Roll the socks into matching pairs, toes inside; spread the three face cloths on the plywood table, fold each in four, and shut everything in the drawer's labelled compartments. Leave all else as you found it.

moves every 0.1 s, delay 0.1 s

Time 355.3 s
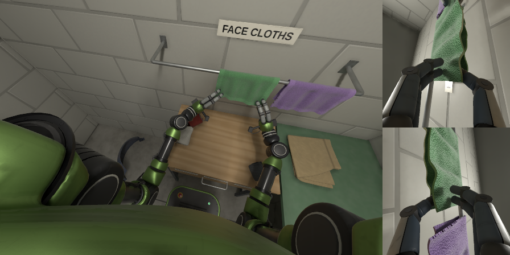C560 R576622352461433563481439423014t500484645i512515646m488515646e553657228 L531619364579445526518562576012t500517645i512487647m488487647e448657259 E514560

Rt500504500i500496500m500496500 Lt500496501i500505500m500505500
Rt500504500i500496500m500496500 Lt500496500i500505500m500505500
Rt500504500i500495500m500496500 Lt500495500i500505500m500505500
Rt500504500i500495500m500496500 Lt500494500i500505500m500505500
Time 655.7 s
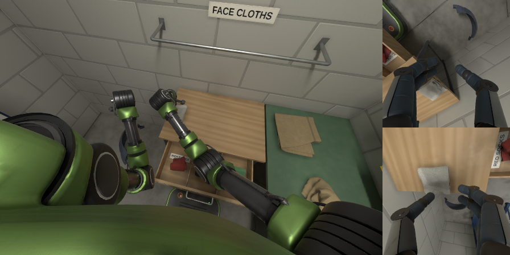C560 R474662381506598521478522405045t500469645i512531646m488530647e519629284 L416657369490599514442483579034t500526646i512475647m488475647e447652277 E514560

R488505510
R493503505
hold
hold
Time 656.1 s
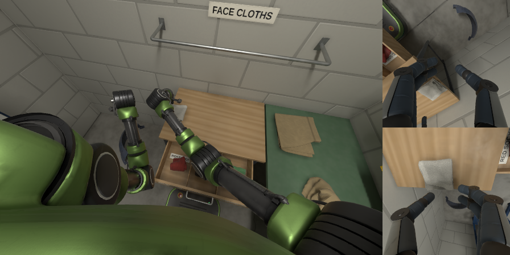C560 R470664384506597523479523405045t500469645i512531646m488530647e516624287 L416657369490599514442483579034t500526646i512475647m488475647e447652276 E514560

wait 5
R502499499
hold
hold
hold
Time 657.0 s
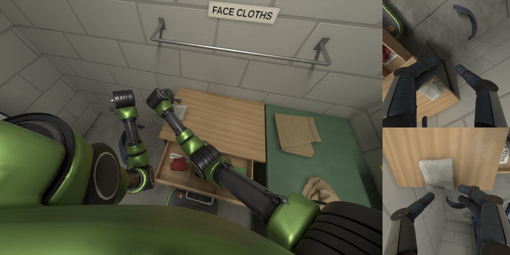C560 R470664385505597523479524405045t500469645i512531646m488530647e516624287 L416657369490599514442483579034t500526646i512475647m488475647e447652277 E514560

hold
R500503499e499503501 L501503499e500504500
R500510499e499510501 L501511499e500512500
R500519499e500519501 L501520498e500520499
R501527499e500525500 L501528499e501525498
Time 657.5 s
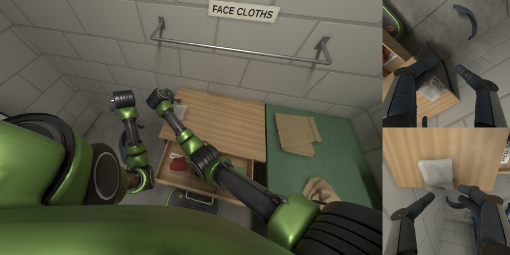C560 R468667383505597523480524405045t500469645i512531646m488530647e515626286 L414660367490599514441483579034t500526646i512475647m488475647e447654275 E514560

R501531499e500527500 L500531499e501527497
R501531498e500527500 L500530499e501527498
R501527498e500526500 L501527498e500527499
R501525498e500526501 L501525498e500527500
